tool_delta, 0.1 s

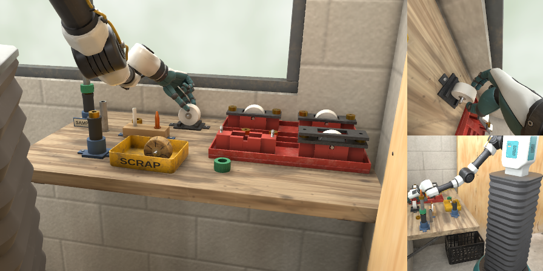R -44 334 1226, 63 77 -14, 22 0 97, 40, tips 15 19 125, 24 74 125, 6 74 125, -10 41 66, -21 40 59. Base. Camera 406, 0 34 94, 100 -1 0

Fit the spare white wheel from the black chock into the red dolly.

R503500504500500500501t500499500i500501500m500500500r500500499l500500500 B500500500
